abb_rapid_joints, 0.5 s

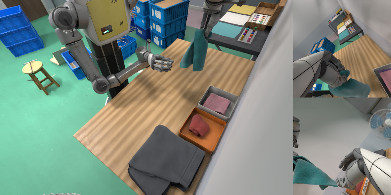R joints 23 5 -72 100 -74 -86 159, 509 102 1074, 86 52 -1, 50 -83 24, 31, tips 15 27 134, 25 74 136, 7 74 136, -11 75 132. L joints 125 48 -117 93 129 -98 167, 612 222 1230, -2 -16 -99, 47 -87 13, 4, tips 17 -42 133, 24 -60 134, 6 -64 136, -11 -58 132. Torso joints 803. Base. Camera 955 -396 1601, -51 36 -78, 64 76 -7
T_ROB_R: MoveAbsJ [23.2,5.0,-72.3,100.2,-74.2,-86.2,159.0], vmax, fine, tool0;
T_ROB_R: g_MoveTo 31.1;
T_ROB_R: Set_thumb [14.7,27.1,134.4];
T_ROB_R: Set_index [24.6,74.4,135.8];
T_ROB_R: Set_middle [6.7,74.4,135.7];
T_ROB_R: Set_ring [-11.3,74.7,131.7];
T_ROB_L: MoveAbsJ [125.0,47.8,-117.3,93.1,129.2,-98.0,166.8], vmax, fine, tool0;
T_ROB_L: g_MoveTo 4.1;
T_ROB_L: Set_thumb [17.1,-41.7,133.4];
T_ROB_L: Set_index [24.2,-59.8,134.5];
T_ROB_L: Set_middle [6.4,-64.2,135.8];
T_ROB_L: Set_ring [-11.0,-58.5,132.0];
Set_torso [803.1];
Set_base [0.0,0.0,0.0];

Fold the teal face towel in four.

T_ROB_R: MoveAbsJ [28.5,-2.5,-77.5,90.1,-75.8,-101.7,156.9], vmax, fine, tool0;
T_ROB_R: Set_thumb [15.0,27.9,134.4];
T_ROB_R: Set_index [24.6,74.0,135.8];
T_ROB_R: Set_middle [6.7,74.0,135.7];
T_ROB_L: MoveAbsJ [125.1,47.8,-117.3,93.0,129.3,-98.1,166.8], vmax, fine, tool0;
T_ROB_L: g_MoveTo 0.0;
T_ROB_L: Set_thumb [18.1,-56.5,127.8];
T_ROB_L: Set_index [23.6,-53.4,132.4];
T_ROB_L: Set_middle [6.1,-56.7,132.5];
T_ROB_L: Set_ring [-11.0,-56.7,131.3];
Set_base [-0.1,0.1,0.0];
